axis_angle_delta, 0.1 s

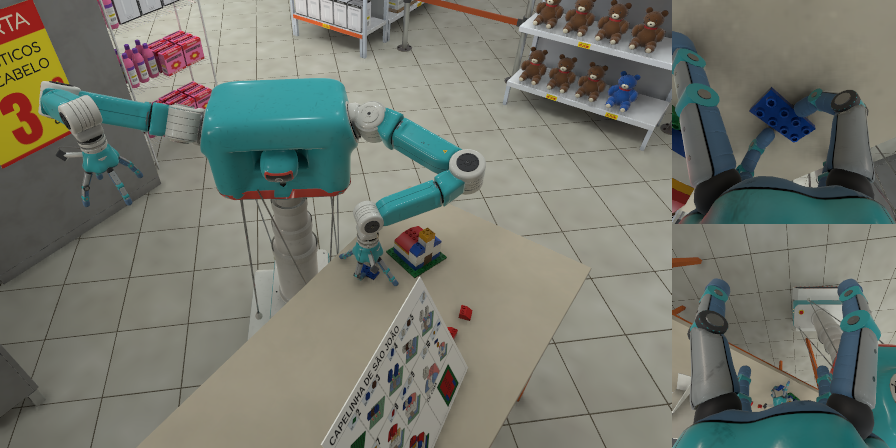R 327 -393 326, 0 0 -100, -70 71 0, 126, tips 0 -73 123, 72 0 123, 0 72 123, -72 0 123. L 355 246 2, 1 1 -100, 80 -61 0, 33, tips 0 23 111, 94 0 110, 0 -24 111, -92 0 113. Base. Camera 1314 167 1137, -71 -1 -70, 2 100 -3

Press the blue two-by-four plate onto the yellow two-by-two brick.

right position: 0.0 0.0 0.0; index: 0.0 0.0 0.0; middle: 0.0 0.0 0.0; ring: 0.0 0.0 0.0
left position: 0.1 0.0 -0.1; rotation: -0.23 -0.94 0.25 0.1; gripper: 2.6; thumb: 0.0 -0.3 0.0; index: 0.2 0.0 -0.2; middle: 0.0 0.5 0.0; ring: -0.4 0.0 -0.5
base: 0.0 0.0 0.0
